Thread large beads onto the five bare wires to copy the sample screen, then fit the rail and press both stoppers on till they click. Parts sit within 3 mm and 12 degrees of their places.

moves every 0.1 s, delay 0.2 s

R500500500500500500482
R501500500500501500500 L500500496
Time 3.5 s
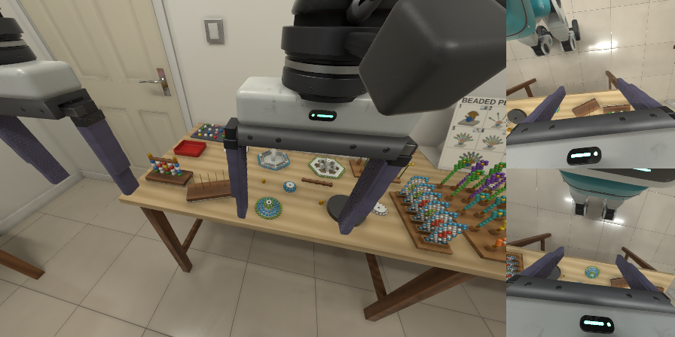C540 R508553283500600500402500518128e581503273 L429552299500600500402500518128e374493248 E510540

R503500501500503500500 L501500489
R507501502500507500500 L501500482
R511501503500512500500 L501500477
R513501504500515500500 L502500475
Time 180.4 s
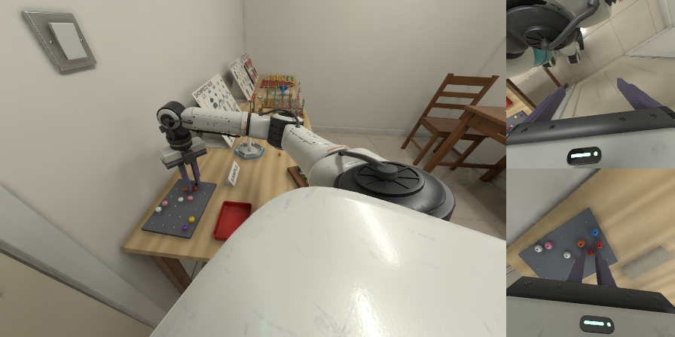C540 R441614359500600500575500566023e516553351 L432552180500600500450500414128e442503108 E440539

R500509500
hold
hold
R499500500500500500491
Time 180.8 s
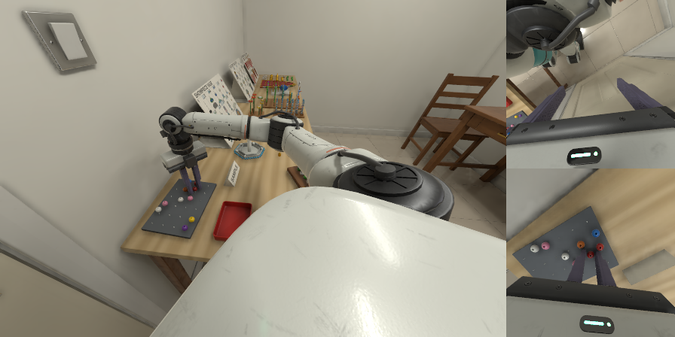C540 R441618359500600500574500568023e516555350 L432552180500600500450500414128e442503108 E440539

hold
R500500500
hold
hold
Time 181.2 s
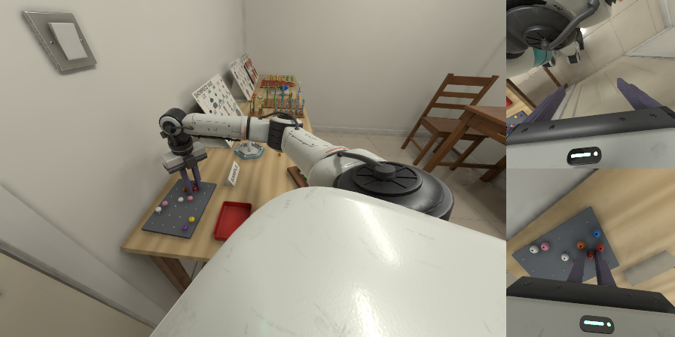C540 R441618359500600500574500568023e516555350 L432552180500600500450500414128e442503108 E440539

hold
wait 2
R500493500
R501483500
R505470501
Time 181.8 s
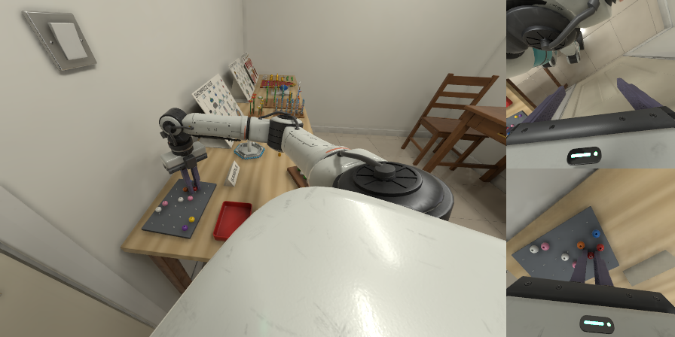C540 R441618359500600500574500568016e516555350 L432552180500600500450500414128e442503108 E440539

R513462502
R527467503500502499500
R540477504500505499500
R547485505499506500500
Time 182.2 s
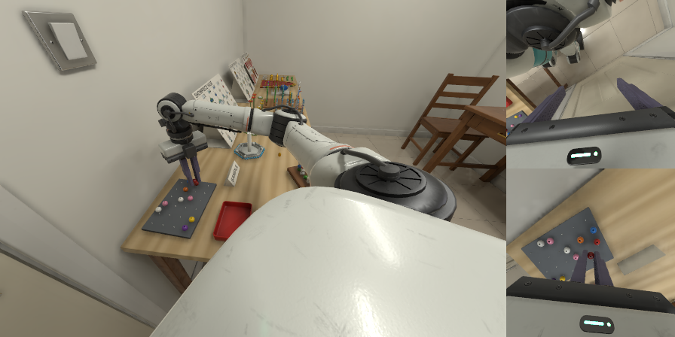C540 R444606360499600500574500568016e518551352 L432552180500600500450500414128e442503108 E440539

R550491505499506500500
R551493505500506499500
R550493505499506499500
R550493505499506499500
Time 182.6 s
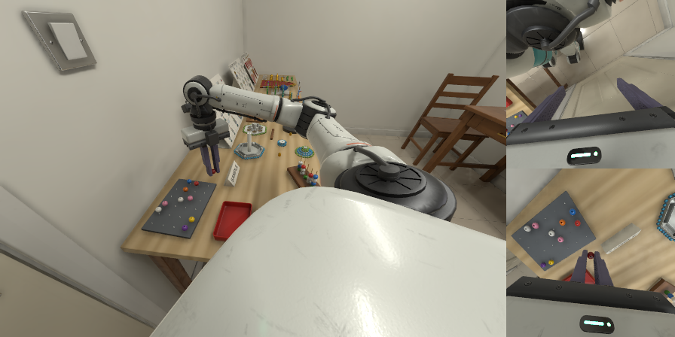C540 R464598362499600500579500561016e537546352 L432552180500600500450500414128e442503108 E440539

R550493505499506499500
R550493505499506500500
R550493505500505500500
R550492505500505499500
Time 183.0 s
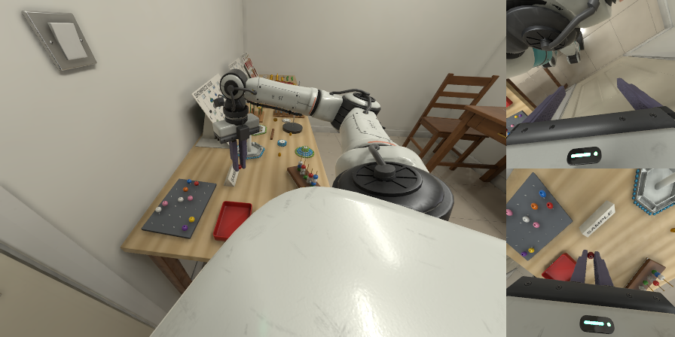C540 R486595364500600500584500554016e558540348 L432552180500600500450500414128e442503108 E440539

R550492505499506499500
R550493505499506500500
R550493505500506500500e531487470
R550492505500506499500e527492471
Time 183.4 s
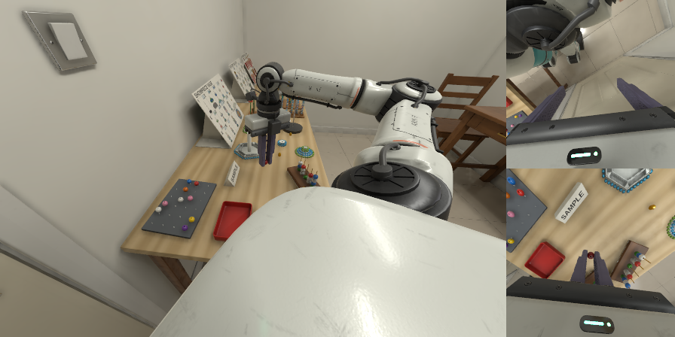C540 R509592366500600500589500546016e577532336 L432552180500600500450500414128e442503108 E440539

R549493505500505499500
R548495506500506499500
R545497505500507500500
R534504503
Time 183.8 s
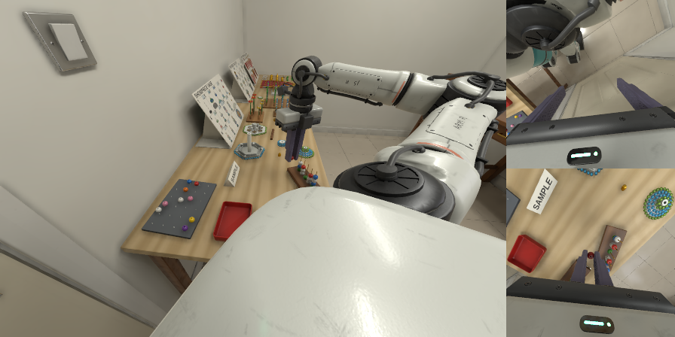C540 R531589368500600500592500538016e590527322 L432552180500600500450500414128e442503108 E440539

R521510502
R509510502500500499500
R502506501
R500502500
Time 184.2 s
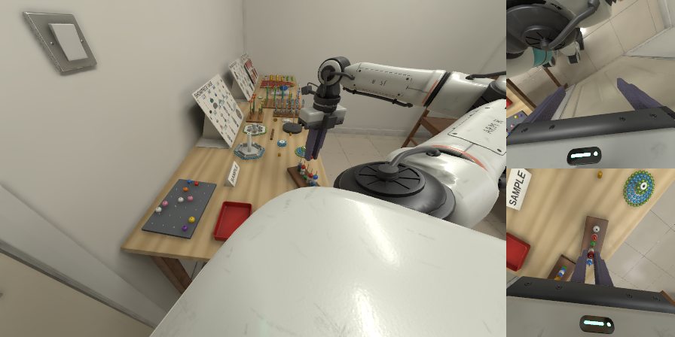C540 R546590370499600500595501533016e596525313 L432552180500600500450500414128e442503108 E440539

hold
hold
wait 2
R499505502
R498509504e499506504
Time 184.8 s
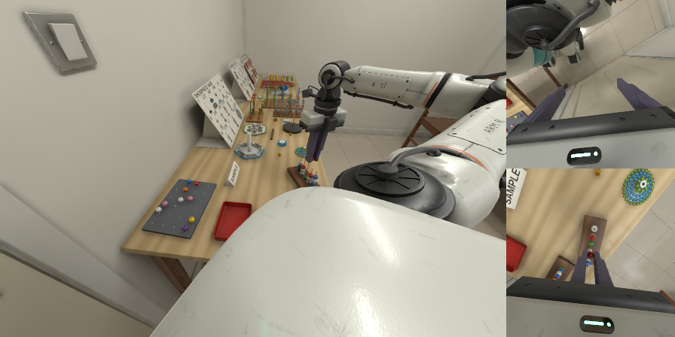C540 R547592370500600500595500532016e596525313 L432552180500600500450500414128e442503108 E440539

R499511503e499504503
R499510502e499501502
R500509501e500502501
R500510501
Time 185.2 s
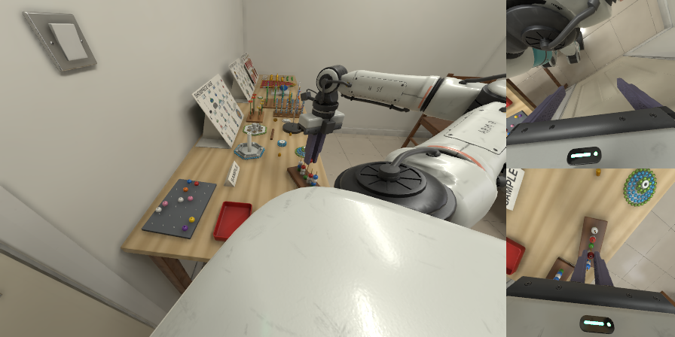C540 R546595371500600500595500532016e595526314 L432552180500600500450500414128e442503108 E440539

R500515500
R500521500
R500524500
R500523500
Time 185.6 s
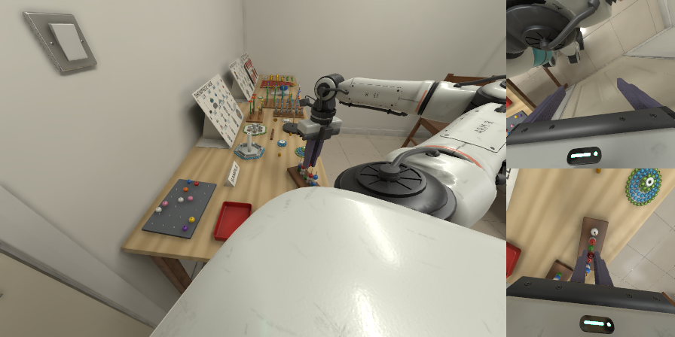C540 R546600372500600500595500532016e595527315 L432552180500600500450500414128e442503108 E440539

R500517500
R500510500
R500505500
hold
